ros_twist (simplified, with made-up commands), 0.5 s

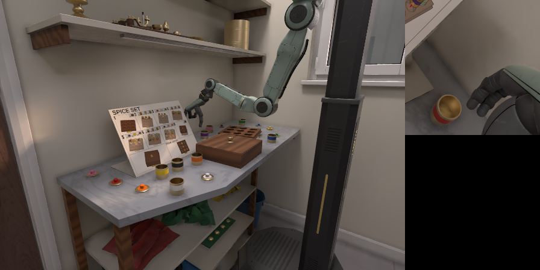R 632 84 109, -4 -1 -100, 91 41 -4, 71, tips 19 11 149, 31 101 150, 8 101 150, -13 48 80. Base. Camera -236 1053 402, 61 -74 -27, -77 -63 0

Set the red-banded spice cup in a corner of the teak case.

twist: {linear: {x: 0.061, y: 0.088, z: -0.029}, angular: {x: 0.00, y: -0.06, z: -0.47}}
gripper: {position: 0.071}
thumb: {thumb_x: 0.000, thumb_y: 0.000, thumb_z: 0.000}
index: {index_x: 0.000, index_y: 0.000, index_z: 0.000}
middle: {middle_x: 0.000, middle_y: 0.000, middle_z: 0.000}
ring: {ring_x: 0.000, ring_y: 0.000, ring_z: 0.000}
cmd_vel: {linear: {x: 0.000, y: 0.000}, angular: {z: 0.000}}
